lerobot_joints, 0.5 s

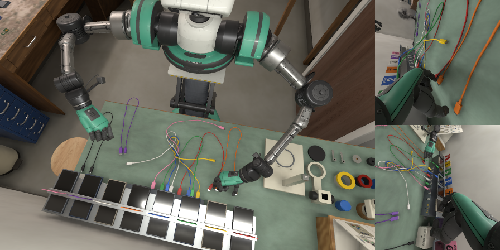R joints 57 83 -42 119 94 -58 -40, 479 -285 236, 34 -16 -93, 42 91 0, 12, tips 17 28 106, 17 66 108, 6 43 74, -10 41 66, -21 39 60. L joints 69 62 -85 91 111 -35 -103, 551 226 22, 57 -1 -82, 15 98 9, 48, tips 15 -4 124, 14 -90 125, 6 -44 74, -10 -41 66, -21 -39 60. Torso joints 263. Base. Camera 672 90 909, -41 -9 -91, -20 98 0
{"right_j1.pos": 57.0, "right_j2.pos": 83.3, "right_j3.pos": -42.4, "right_j4.pos": 118.7, "right_j5.pos": 94.4, "right_j6.pos": -57.6, "right_j7.pos": -39.6, "right_grip.pos": 12, "right_thumb_x.pos": 17.3, "right_thumb_y.pos": 28.1, "right_thumb_z.pos": 106.3, "right_index_x.pos": 17.3, "right_index_y.pos": 66.1, "right_index_z.pos": 107.6, "right_middle_x.pos": 6.4, "right_middle_y.pos": 43.3, "right_middle_z.pos": 74.2, "right_ring_x.pos": -9.7, "right_ring_y.pos": 40.7, "right_ring_z.pos": 65.7, "right_little_x.pos": -20.9, "right_little_y.pos": 38.8, "right_little_z.pos": 59.6, "left_j1.pos": 68.8, "left_j2.pos": 61.5, "left_j3.pos": -84.7, "left_j4.pos": 91.2, "left_j5.pos": 110.5, "left_j6.pos": -35.4, "left_j7.pos": -102.8, "left_grip.pos": 50, "left_thumb_x.pos": 15.3, "left_thumb_y.pos": -3.7, "left_thumb_z.pos": 124.2, "left_index_x.pos": 14.4, "left_index_y.pos": -90.5, "left_index_z.pos": 125.1, "left_middle_x.pos": 6.2, "left_middle_y.pos": -43.8, "left_middle_z.pos": 73.8, "left_ring_x.pos": -9.9, "left_ring_y.pos": -40.6, "left_ring_z.pos": 65.9, "left_little_x.pos": -21.2, "left_little_y.pos": -38.8, "left_little_z.pos": 59.7, "t1.pos": 263.3, "forward.pos": 0.0, "left.pos": 0.0, "turn_left.pos": 0.0}

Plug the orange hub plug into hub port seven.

{"right_j1.pos": 57.0, "right_j2.pos": 83.2, "right_j3.pos": -42.4, "right_j4.pos": 118.7, "right_j5.pos": 94.3, "right_j6.pos": -57.6, "right_j7.pos": -39.5, "right_grip.pos": 12, "right_thumb_x.pos": 17.1, "right_thumb_y.pos": 27.6, "right_thumb_z.pos": 106.1, "right_index_x.pos": 17.3, "right_index_y.pos": 66.9, "right_index_z.pos": 107.4, "right_middle_x.pos": 6.4, "right_middle_y.pos": 43.3, "right_middle_z.pos": 74.4, "right_ring_x.pos": -9.7, "right_ring_y.pos": 40.7, "right_ring_z.pos": 64.9, "right_little_x.pos": -20.7, "right_little_y.pos": 38.7, "right_little_z.pos": 59.6, "left_j1.pos": 67.3, "left_j2.pos": 61.9, "left_j3.pos": -83.9, "left_j4.pos": 90.3, "left_j5.pos": 111.9, "left_j6.pos": -35.5, "left_j7.pos": -105.2, "left_grip.pos": 50, "left_thumb_x.pos": 15.5, "left_thumb_y.pos": -3.3, "left_thumb_z.pos": 124.0, "left_index_x.pos": 14.5, "left_index_y.pos": -90.3, "left_index_z.pos": 125.2, "left_middle_x.pos": 6.2, "left_middle_y.pos": -43.8, "left_middle_z.pos": 73.9, "left_ring_x.pos": -10.0, "left_ring_y.pos": -40.9, "left_ring_z.pos": 65.7, "left_little_x.pos": -20.9, "left_little_y.pos": -38.8, "left_little_z.pos": 59.7, "t1.pos": 263.3, "forward.pos": 0.0, "left.pos": -0.2, "turn_left.pos": 0.0}
